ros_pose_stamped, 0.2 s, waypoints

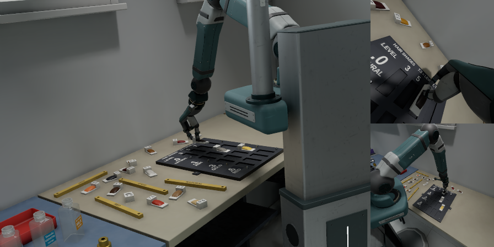R 577 146 62, -7 -20 -98, 86 48 -16, 6, tips 15 31 124, 16 60 125, 7 45 64. Base. Camera -1019 707 582, 92 -30 -26, -34 -93 -11
pose: {position: {x: 0.5767, y: 0.1462, z: 0.0623}, orientation: {x: 0.499, y: 0.860, z: -0.106, w: 0.020}}
gripper: {position: 0.0062}
thumb: {thumb_x: 0.0151, thumb_y: 0.0311, thumb_z: 0.1241}
index: {index_x: 0.0156, index_y: 0.0599, index_z: 0.1253}
middle: {middle_x: 0.0066, middle_y: 0.0447, middle_z: 0.0641}
base: {forward: 0.0000, left: 0.0000, turn_left: 0.000}

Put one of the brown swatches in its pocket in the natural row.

pose: {position: {x: 0.5342, y: 0.2060, z: 0.0554}, orientation: {x: 0.485, y: 0.868, z: -0.107, w: -0.014}}
gripper: {position: 0.0000}
thumb: {thumb_x: 0.0160, thumb_y: 0.0382, thumb_z: 0.1224}
index: {index_x: 0.0165, index_y: 0.0536, index_z: 0.1235}
middle: {middle_x: 0.0066, middle_y: 0.0447, middle_z: 0.0639}
